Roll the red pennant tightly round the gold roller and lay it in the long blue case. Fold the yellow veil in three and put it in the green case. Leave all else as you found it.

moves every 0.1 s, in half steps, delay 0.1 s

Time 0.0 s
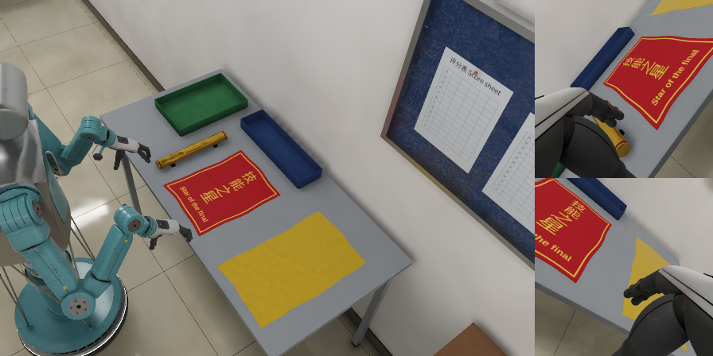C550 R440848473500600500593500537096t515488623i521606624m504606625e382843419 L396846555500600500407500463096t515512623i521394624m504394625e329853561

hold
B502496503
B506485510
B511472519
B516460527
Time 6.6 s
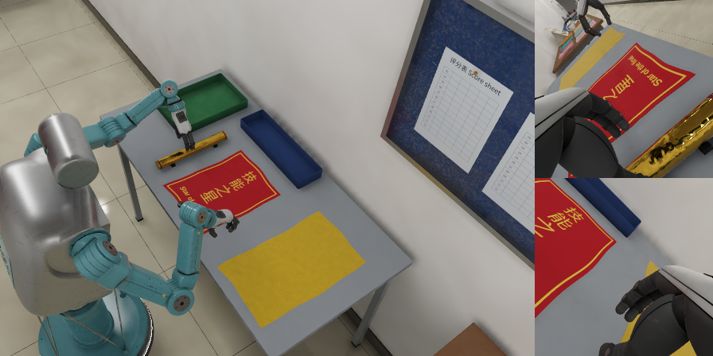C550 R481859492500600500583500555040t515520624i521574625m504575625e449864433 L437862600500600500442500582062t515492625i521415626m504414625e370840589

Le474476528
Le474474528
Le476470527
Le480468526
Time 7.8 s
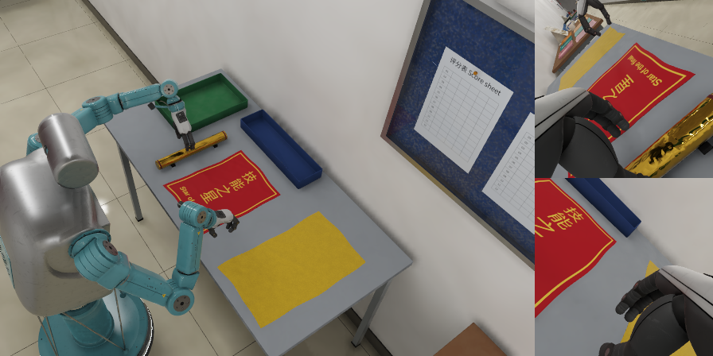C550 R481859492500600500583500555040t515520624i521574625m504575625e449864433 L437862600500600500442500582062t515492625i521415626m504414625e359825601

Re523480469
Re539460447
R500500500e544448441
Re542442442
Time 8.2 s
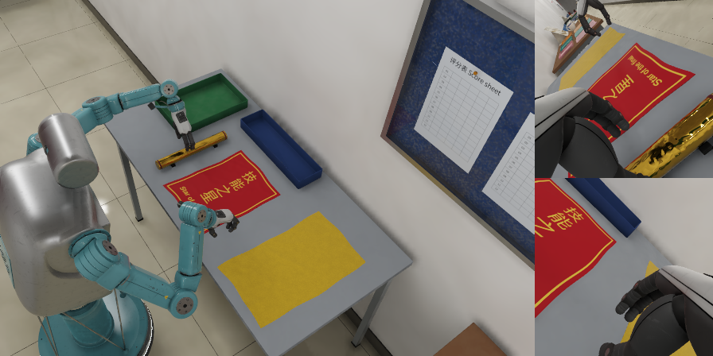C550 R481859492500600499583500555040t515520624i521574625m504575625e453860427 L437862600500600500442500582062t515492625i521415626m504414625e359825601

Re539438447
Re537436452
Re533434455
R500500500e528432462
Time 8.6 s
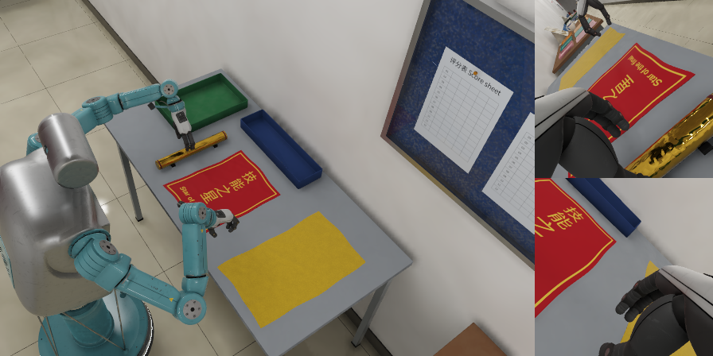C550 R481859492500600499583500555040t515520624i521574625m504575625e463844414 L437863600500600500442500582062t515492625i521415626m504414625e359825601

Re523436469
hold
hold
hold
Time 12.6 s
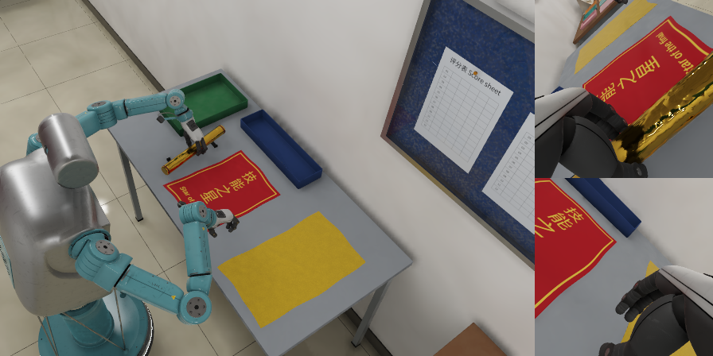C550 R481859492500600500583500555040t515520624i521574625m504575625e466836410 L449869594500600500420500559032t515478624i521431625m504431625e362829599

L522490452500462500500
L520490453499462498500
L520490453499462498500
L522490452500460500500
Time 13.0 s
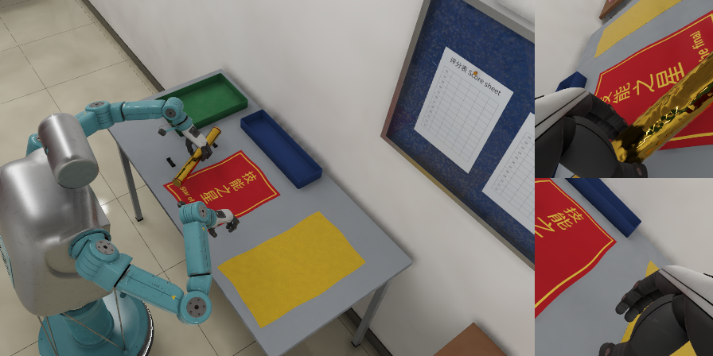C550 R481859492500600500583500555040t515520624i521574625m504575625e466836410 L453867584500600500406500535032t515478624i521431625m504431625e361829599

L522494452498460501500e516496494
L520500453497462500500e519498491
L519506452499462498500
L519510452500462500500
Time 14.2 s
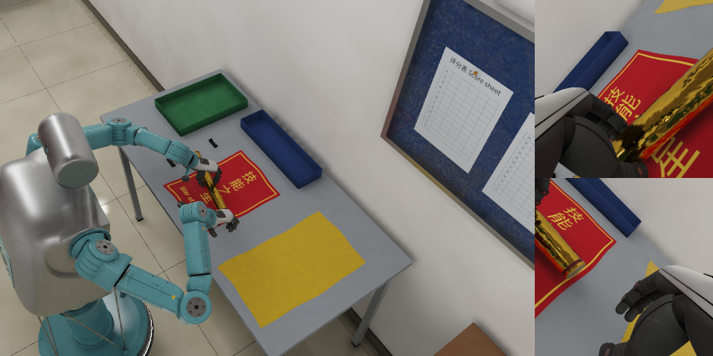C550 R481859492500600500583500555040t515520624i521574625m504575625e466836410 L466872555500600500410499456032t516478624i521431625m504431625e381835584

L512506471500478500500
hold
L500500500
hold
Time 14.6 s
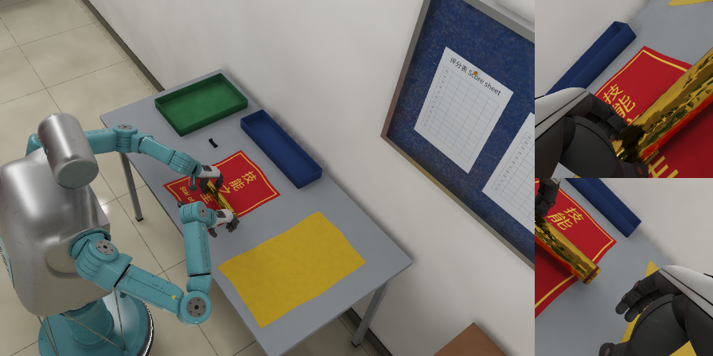C550 R481859493500600500583500555040t515520624i521574625m504575625e466836410 L468873550500600500417499445032t516478624i521431625m504431625e387836577

hold
L500512500
L500522500e498504501
L500528500
L500526500t501485497i500510498m500505499
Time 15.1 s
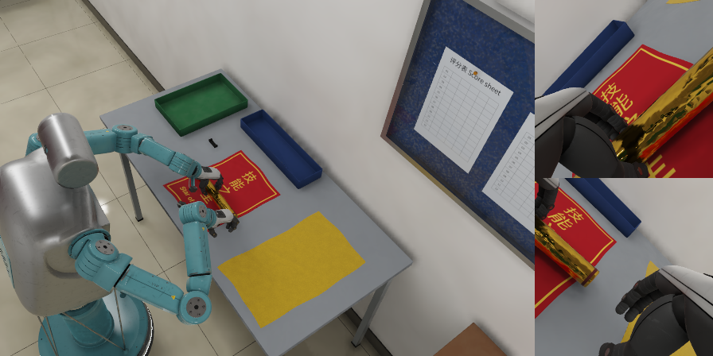C550 R481859492500600500583500555040t515520624i521574625m504575625e466836410 L468875549500600499416499445032t516478624i521431625m504431625e387837577

L500516500t500495499i500503499m500502499
L498506501t500501500i500499500m500499500
Lt500501500i500499500m500499500
L500500500t500501500i500498500m500498500
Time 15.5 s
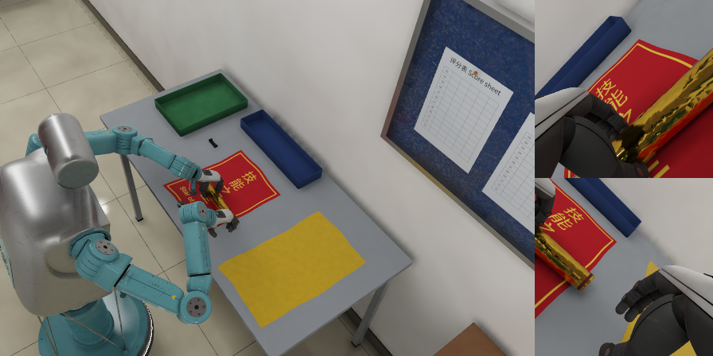C550 R481859492500600500583500555040t515520624i521574625m504575625e466836410 L468879550500600500416499445034t516479624i521430625m504430625e386838577

Lt500502500i500498500m500497500
Lt500505500i500493500m500493500
Lt500507500i500492500m500492500
Lt500504500m500494500
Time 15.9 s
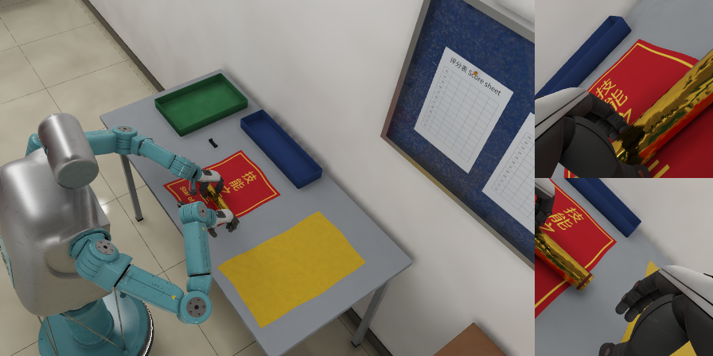C550 R481859492500600500583500555040t515520624i521574625m504575625e466836410 L468879550500600499416499445040t516482624i521427625m504427625e386838577

Lt499502500
hold
hold
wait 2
L500474500
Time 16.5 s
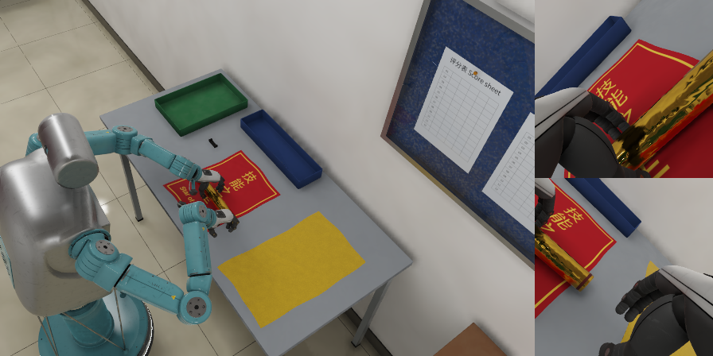C550 R481859492500600500583500555040t515520624i521574625m504575625e466836410 L468879550500600499416499445051t515486625i521421625m504421625e386838577

R497502503 L496448501
R488506513 L481444503
R477510528 L464458507t500496500i500503500m500503500
R464516547e505516551 L441476512t500497500i500502500m500501500
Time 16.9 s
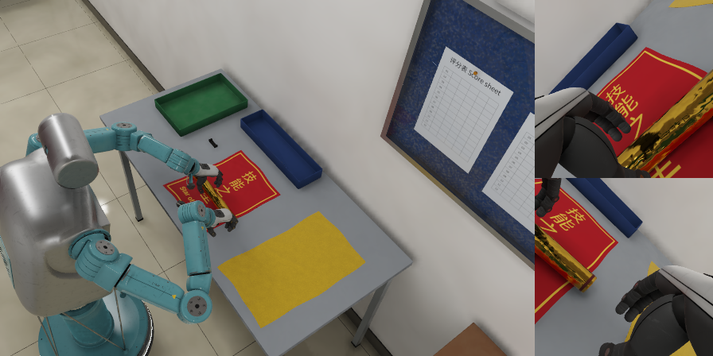C550 R480860494500600500583500555040t515520624i521574625m504575625e466836411 L465870550500600500416500445051t515486625i521421625m504421625e386835578

R452524561e504522568 L422492515t501491499i500506499m500503499
R444526570502500499500e497528579 L408502516t500497500i500503500m500503500
R441530573e491530584 L407506518501498502500t500493499i500504499
R449534566e485528574 L415512515t499501500i500501500
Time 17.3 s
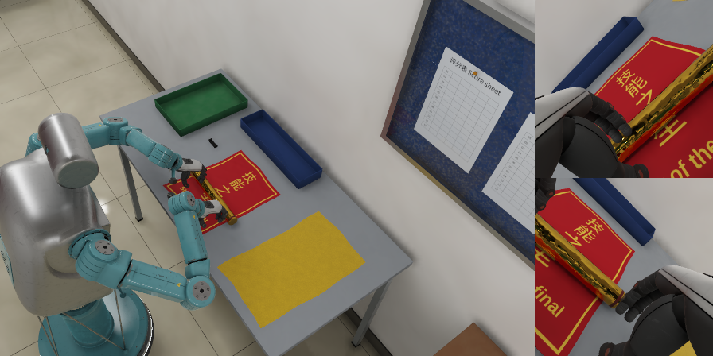C550 R469864507500600500583500555040t515520624i521574625m504575625e467841425 L448868553500600500417500445040t516480624i521425625m504424625e377837587

R457538554e483526557 L431522512500500500500t500496500i500503500m500501500
R472544535e482524531 L454534508t500503501i500499501
R485550519502500499500e485522510 L474544504t500502500
R495548507 L490546501
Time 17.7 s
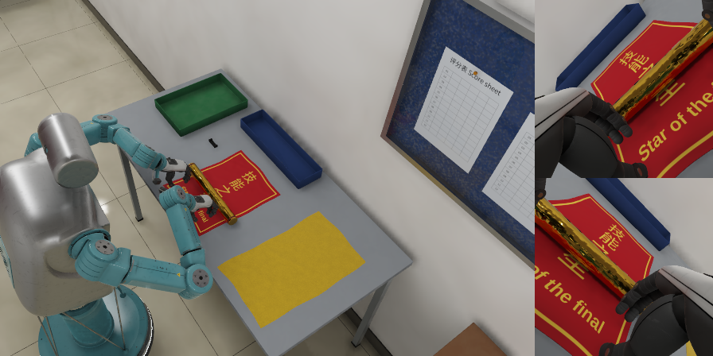C550 R462873517500600500583500555040t515520624i521574625m504575625e463847437 L436873556501600500417501445038t515479624i521427625m504425625e365840593

R498542501 L497540500t500501500
R500532500 L500532500e493506498
R500524500 L500524500
L500516500
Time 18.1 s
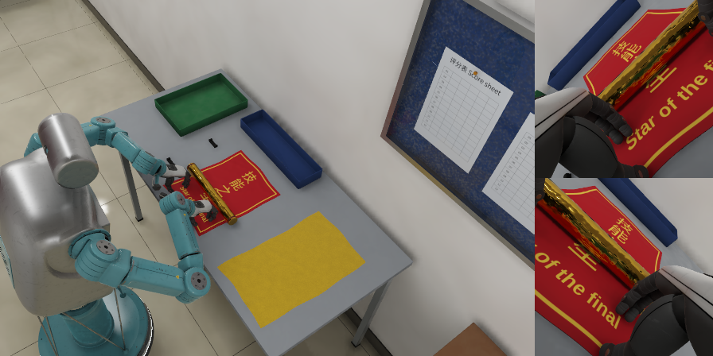C550 R461880518501600501583499555040t515519624i521574625m504575625e461850435 L435880556501600500417501445040t515481624i521426626m504426625e362843592

R502514499
Rt500499501
hold
Lt501500500i500499500
R503514500t500504500i500495500m500495500 L501514502t501495500i500505500m500505500
R504512502 L503512503
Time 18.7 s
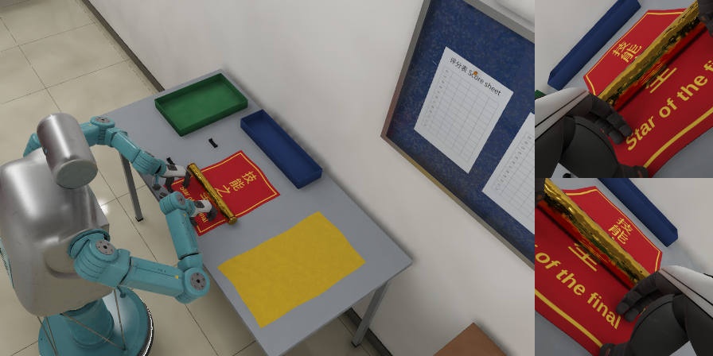C550 R461880518500600501583499555040t515520624i521574625m504575625e461850435 L435880555501600500417501445040t514481624i521426625m504426625e362843592

R508510503i500495500 L505510506i500505500
R510510505t501499500i500495500m500495500 L507510505t501495500i500506500m500505500
R510510505i500495500m500496500 L508510506i500505500m500505500
R508510503i500495500m500496500 L508510506t500496500i500505500
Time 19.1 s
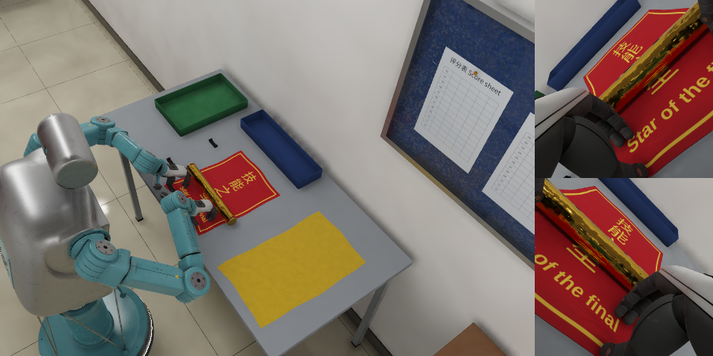C550 R462880519500600501583499555034t514520624i521568625m504569625e461850436 L436880556501600500417501445032t515478624i521432625m504431625e362843592

R508510503i500495500m500496500 L507510505t500496500i500505500m500505500
R510510502i500495500m500496500 L507510505t500495500i500505500m500505500
R511510504t501502500i500495500m500496500 L508510506t500495500i500505500
R510510505i500495500m500496500 L508510506t500494500i500505500m500505500
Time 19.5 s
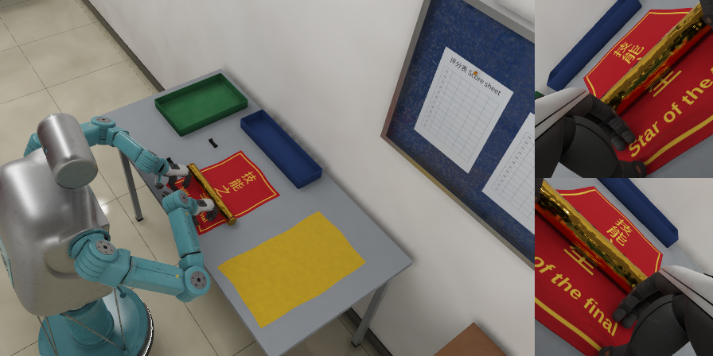C550 R463880519500600501583499555032t514516624i521562625m504564625e461850436 L438880557501600500417500445023t515475624i521438625m504437625e362842592

R508510503i500495500m500496500 L505510506t500495500i500505500m500505500
Ri500496500m500496500 Lt501494500i500505500
Ri500495500m500496500 Lt501494500i500505500m500505500
Ri500495500m500496500 Lt501494500i500505500m500505500
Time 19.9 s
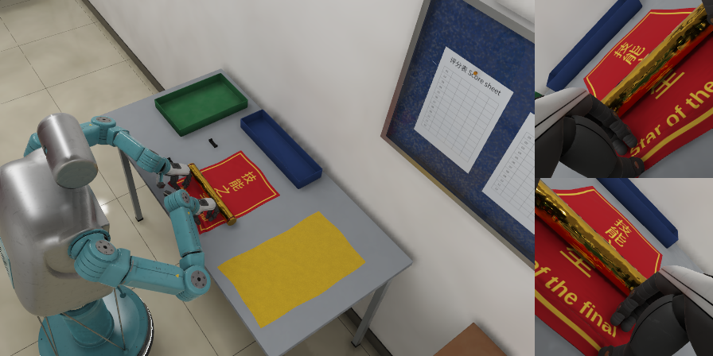C550 R465880520500600501583499555026t515516624i521556625m504559625e462850437 L439880558500600500417500445012t515471625i521444625m504443625e363842592

Ri500495500m500496500 Lt500494500i500506500m500505500
Ri500495499m500496500 Lt500494500i500506499m500505500
Ri500495498m500496500 Lt500493500m500505500
Ri500496499m500496500 Lt500498499i500504499m500505500
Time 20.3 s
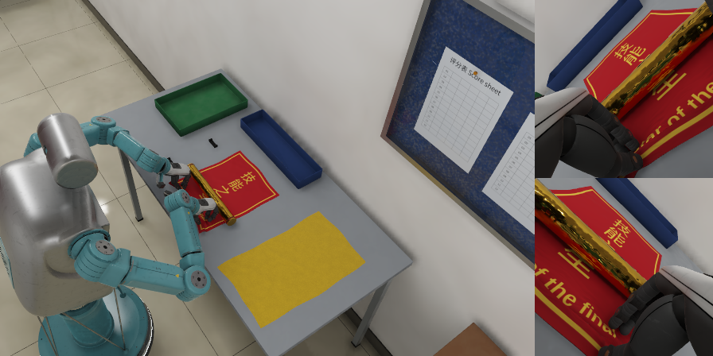C550 R465880520501600501583499555021t515516624i521551626m504554625e462850437 L439880558501600500417500445002t515466625i521449626m504448625e363842592

Rm500496500 Lt501489497i499507498m500502499
Rm500496500 Lt502481494i499513495m500505497
Rt500506500i500501500m500501500 Lt502475491i498516493m501506496
Rt501514499i499496499m500499499 Lm501505497
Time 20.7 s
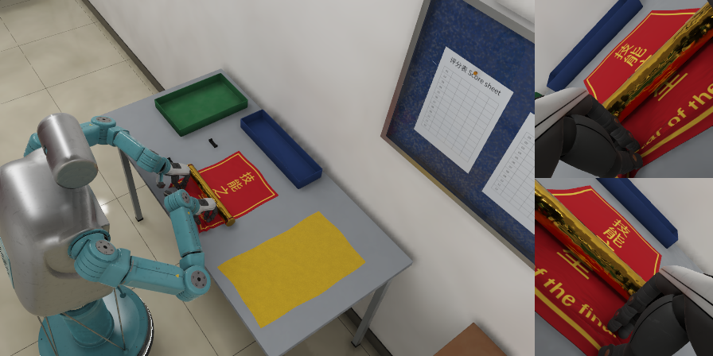C550 R465880520500600501583499555016t515517624i521547625m504549625e462850437 L439880558501600500417501445000t515465625i522451625m504452625e363842592

Rt501522497i499491496m500496498
Rt502525495i499489495m500493497
Rm500494498
Rt501517495m501495498
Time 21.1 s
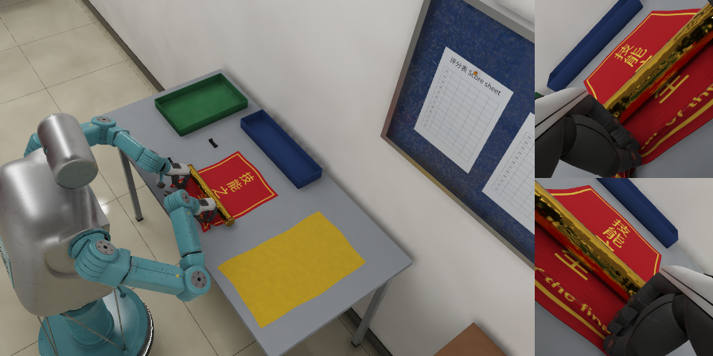C550 R465880520501600501583499555001t516529623i520543623m504546623e462850437 L439880558501600500417501445000t515463625i521452625m505453624e363842592

Rm501496499
Rt502518495
hold
hold
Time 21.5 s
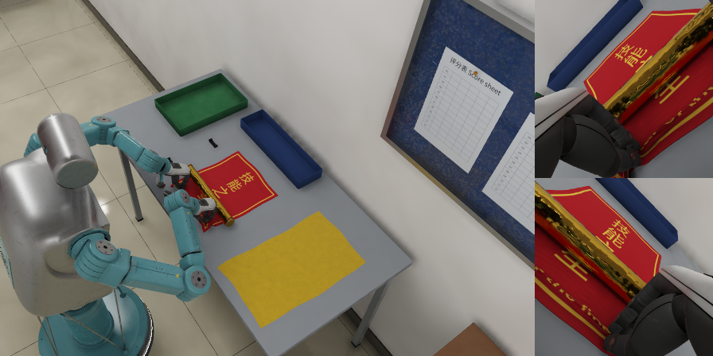C550 R465880520501600501583499555000t515530624i519544623m505543623e462850437 L439880558501600500417501445000t514463625i521452625m505452624e363842592

Rt502518495
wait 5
R489504491 L488506492
R479498482 L476500484
R474492480t502518494 L471492482
R476484481 L474484483
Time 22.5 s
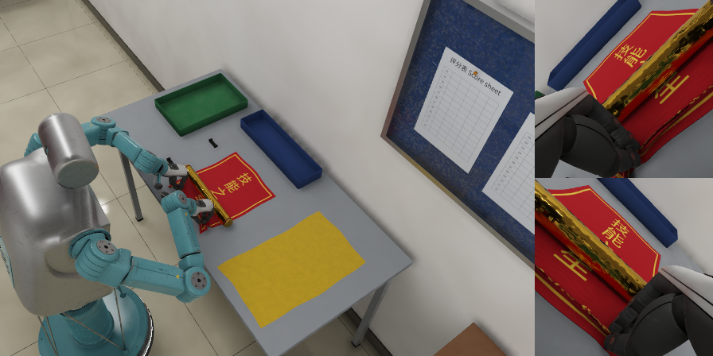C550 R462880518501600501583499555000t515530624i519544623m505543623e461850436 L436880556500600500417500445000t514463625i521452625m505452625e362843592

R482476489 L482476489
R490474495 L490474495
R496482498 L496482498
R499492498
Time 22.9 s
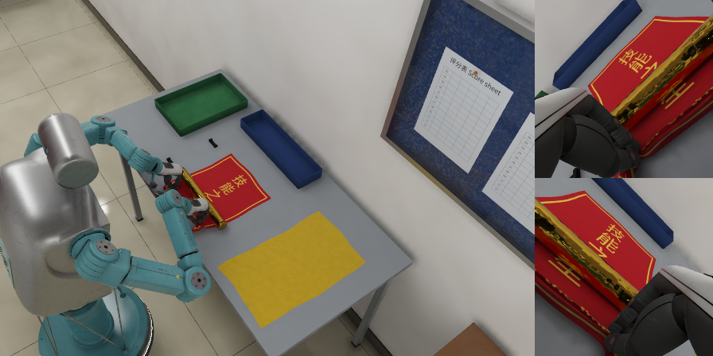C550 R459875516501600501583499555000t515530624i519544623m505543623e462850436 L432875554501600500417500445000t514463625i521452625m505452625e362842593

hold
hold
hold
R512482508 L511482506
R523464514500498500500e516474515 L522464516500498500500e520474504
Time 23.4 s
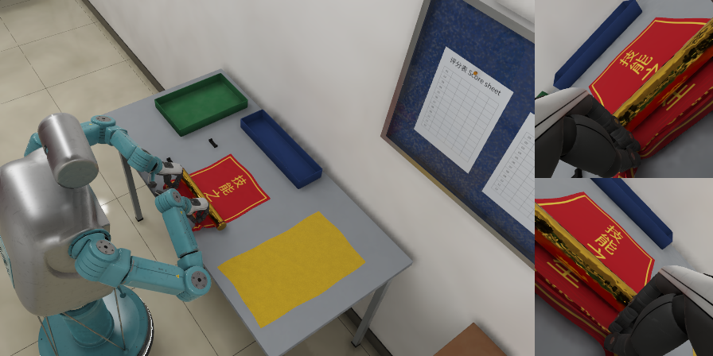C550 R459875516501600501583499555000t515530624i519544623m505543623e462849437 L432875554500600500417500445000t514463625i521452625m505452625e363841593

R533464522 L531464521
R538476525 L535476525500498500500
R538488525 L535488525
R535494525500498500500 L535496525
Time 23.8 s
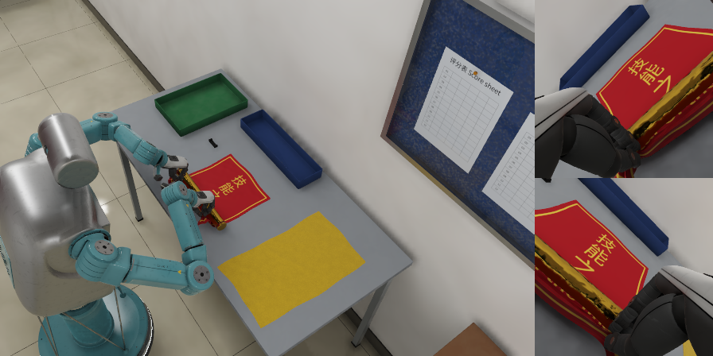C550 R465868520501600501583499556000t515530624i519544623m505543623e464845440 L438868558500600500417500444000t514463625i521452625m505452625e366837593

R533500522 L533500522
R531502521500500500500 L528502520
R526504517 L526504517
R522504516 L522506516
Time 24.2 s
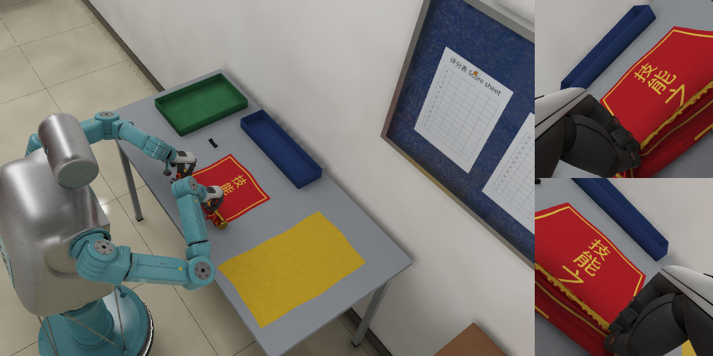C550 R472868525500600500582500557000t515530624i519544623m505543623e465843442 L445868562500600500417500444000t514463625i521452625m505452625e368836593

R519504513 L519506513
R518504511 L516504512
R511504506 L509502508
hold
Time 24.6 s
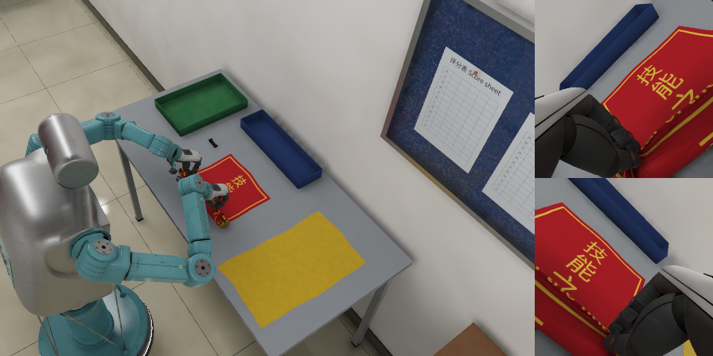C550 R476869528500600500582499557000t515530624i519544623m505543623e465842444 L449869565500600500418500443000t514463625i521452625m505452625e369836592

hold
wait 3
L498502501
hold
hold
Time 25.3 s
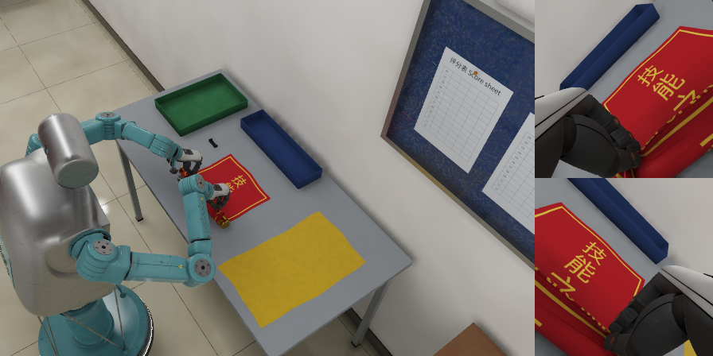C550 R476869528501600501582499557000t515530624i519544623m505543623e465842444 L449869566500600500417500443000t514463625i521452625m505452625e369836592

hold
Rt502517495i501491496m500499499 Lt503480493i498512495m500504498
Rt501512498i502500500m499506501 Lt502489496i499503498m499497499
Rt501505500i502512502m499514502 Lt501500499i500492500m499490500
Rt500503501i502516503m499515502 Lt502503500i501486502m500488501
Ri502516500m499513501 Lt502504500i501484501m500490501
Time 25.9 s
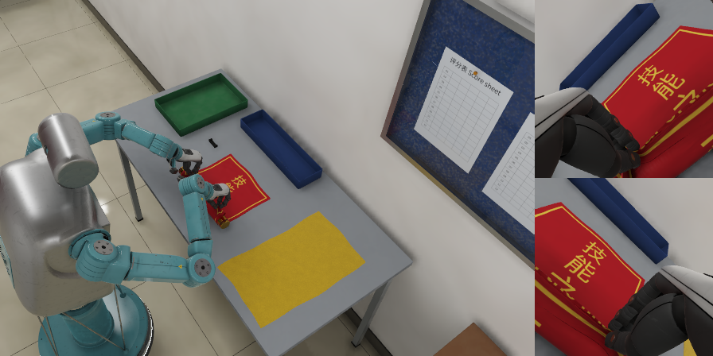C550 R476869528501600500582499557002t515534624i520550625m504552624e465842444 L449869566500600500418500443000t514463624i521449626m504446624e369836592

Ri501509500m500506501 Li500491499m500495501
Ri501503500 Lt500502500i500499499m500499500
Ri500499500
R507500505t500495500i500504500m500505500 L508500503t500505500i500497500m500495500
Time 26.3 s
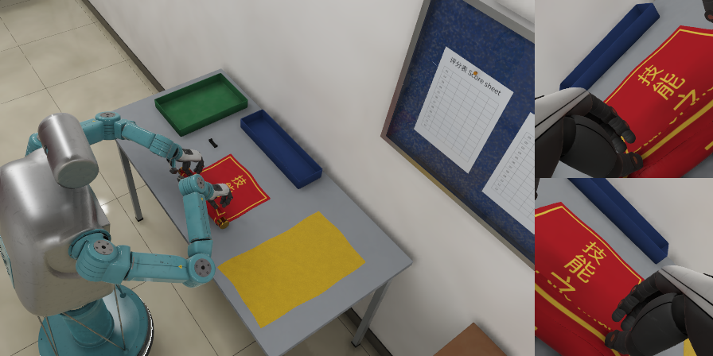C550 R476869528501600500582499557013t515533625i521562626m504560626e465842444 L449869566500600500418500443013t515467624i521438625m504439625e369836592

R519502513t500493500i500505500m500506500 L520502511t500507500i500495500m500494500
R528502520 L530504519t500506500
R531504523 L534504524
R531504523502500499500 L535504525e514488495
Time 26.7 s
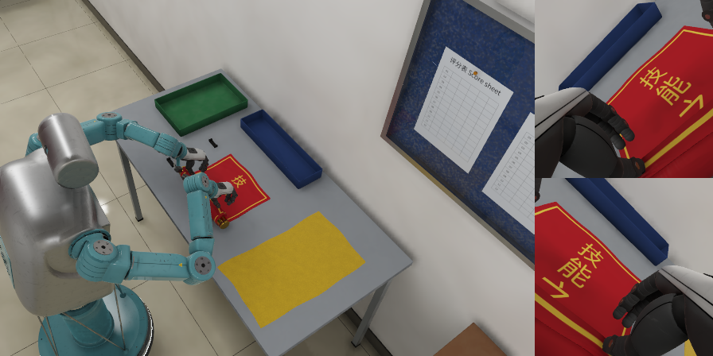C550 R481869531500600500582499557024t515527625i521566625m504566626e465842446 L454870569500600500418500443024t515473624i521434625m504434625e371836591

R533504522 L534502524502500499500
R526494517505500493500 L524494516505500493500
R512480508509500486500 L512482508509500486500
R491472492514500480500e507500475 L490472495514500480500
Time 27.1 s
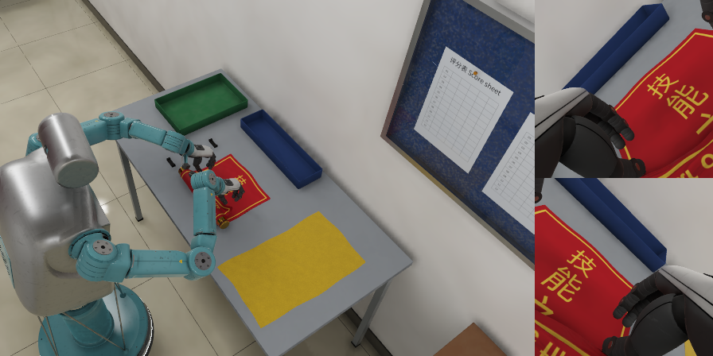C550 R487869535504600503582496556025t515527625i521566626m504566626e465840449 L460869573503600502418504443025t515473624i521433625m504433625e373834590

R467472478516500476500 L467472478517500474500
R450482464519500473500 L448482465519500473500
R438494456519500470500 L436494457520500472500
R430504453519500470500 L430502450520500472500e461528504
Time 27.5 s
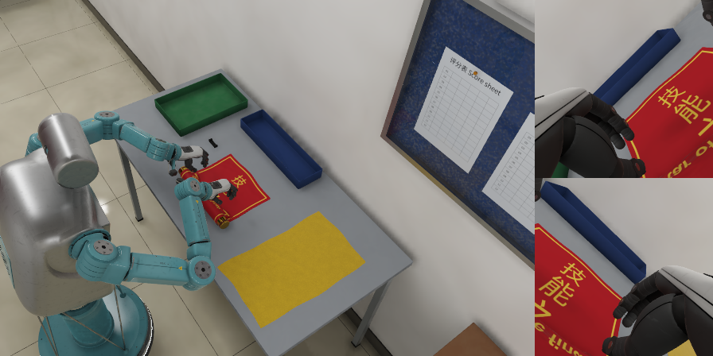C550 R480864530522596515580473555025t515527625i521566626m504566626e465842442 L453864568521597515420526445025t515473624i521433625m504433625e368836593

R425506451520500472500 L428506448520500472500e467530499
R442506461516500478500 L443506459516500478500e478526496
R472504480 L472504480
L495502497502500499500
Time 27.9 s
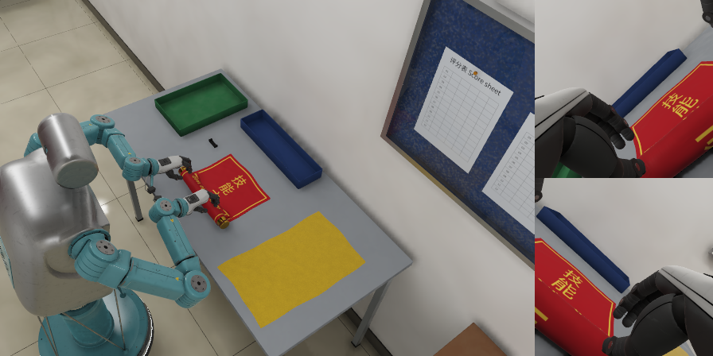C550 R467864522539588527573453550025t515527625i521566626m504566626e462850432 L441865559538589526427546450025t515473624i521433625m504433625e360842593

R501500502500500500500
hold
R500500500
hold
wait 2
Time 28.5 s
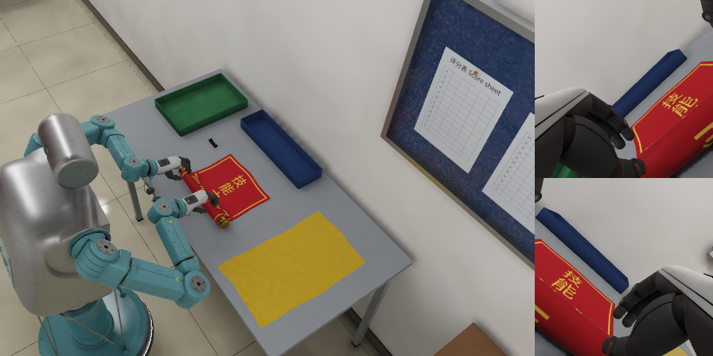C550 R467864522539588527573453550025t515527625i521566626m504566626e461850432 L441865560538589526427546450025t515473624i521433625m504433625e360843593

L500498500
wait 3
Lt504498500i500495501m500499500
Lt527487498i501477501m500488503
Lt546467485i503447491m500455502
